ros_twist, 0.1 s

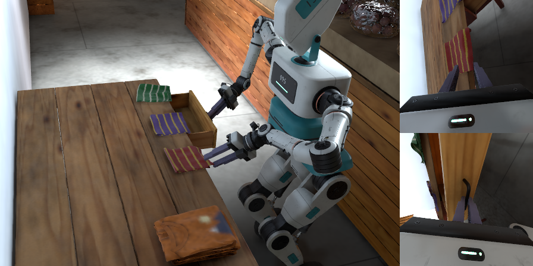R 283 -412 715, 80 38 -46, -50 -1 -87, 10. L 455 92 827, 64 -42 -64, -71 -1 -71, 46. Base. Camera 998 1445 1864, -29 -80 -53, -95 31 6

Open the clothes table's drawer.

right_twist: {linear: {x: -0.026, y: 0.000, z: 0.000}, angular: {x: 0.00, y: 0.00, z: 0.00}}
right_gripper: {position: 0.000}
left_twist: {linear: {x: 0.000, y: 0.000, z: 0.000}, angular: {x: 0.00, y: 0.00, z: 0.00}}
left_gripper: {position: 0.046}
cmd_vel: {linear: {x: 0.000, y: 0.000}, angular: {z: 0.00}}
